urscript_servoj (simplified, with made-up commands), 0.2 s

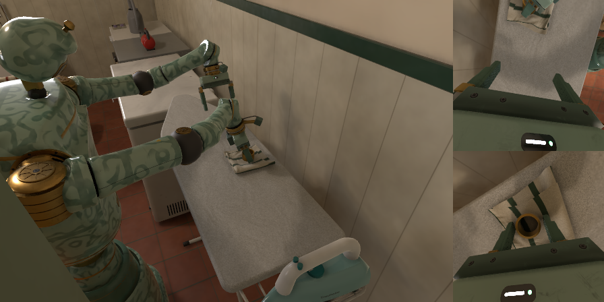R joints 91 -11 -97 39 96 -87 95, 638 32 901, 32 -8 -94, -25 -97 0, 58. L joints 79 30 -41 61 126 -131 -19, 612 241 1019, 0 -42 -91, -100 1 0, 109. Torso joints 309. Camera 260 -738 1561, 28 75 -60, 92 -39 -5
right: servoj([1.5799, -0.1970, -1.6891, 0.6794, 1.6840, -1.5233, 1.6570])
right: rq_move(121)
left: servoj([1.3737, 0.5220, -0.7200, 1.0578, 2.1979, -2.2794, -0.3398])
left: rq_move(2)
set_torso([0.309])

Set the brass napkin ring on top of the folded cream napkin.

right: servoj([1.5991, -0.1876, -1.6777, 0.7040, 1.6983, -1.5513, 1.6750])
left: servoj([1.3734, 0.5225, -0.7200, 1.0596, 2.1982, -2.2792, -0.3390])
